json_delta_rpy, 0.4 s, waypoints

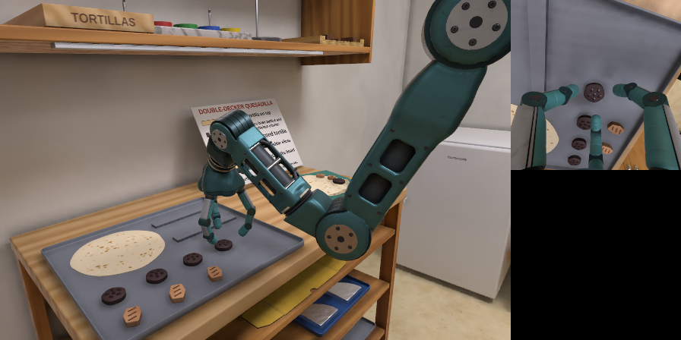R 485 58 47, 0 -1 -100, -91 40 0, 60, tips 0 -38 152, 33 19 152, -33 19 152. Base. Camera 13 546 384, 59 -76 -28, -79 -61 -3

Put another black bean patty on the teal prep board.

{"arm": {"position": {"x": 0.3, "y": 0.3, "z": -10.4}, "rotation": {"roll": 0.4, "pitch": -0.1, "yaw": -0.2}, "thumb": {"thumb_x": 0.0, "thumb_y": -0.6, "thumb_z": 0.6}, "index": {"index_x": 0.1, "index_y": 0.2, "index_z": 0.3}, "middle": {"middle_x": -0.5, "middle_y": -0.1, "middle_z": 0.3}}, "base": {"forward": 0.1, "left": 0.0, "turn_left": 0.0}}
